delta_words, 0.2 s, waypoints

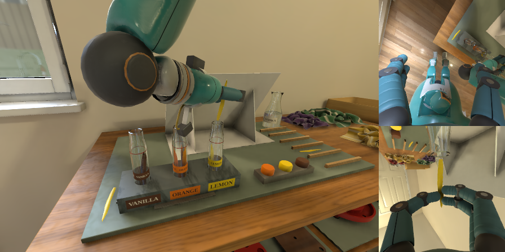R 77 57 343, 62 23 75, -77 0 64, 1, tips 0 -11 129, 12 8 130, -12 7 130. L -222 -134 153, -1 100 0, 70 0 72, 126, tips 0 75 145, 12 -74 147, -12 -74 147. Base. Head -46 21. Camera 294, 0 36 93, 100 0 0

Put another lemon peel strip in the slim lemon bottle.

R down 20 tipaway 0 close 1t500503499i500499500m500499499 L left 1 tipaway 0 B500500500 E501500
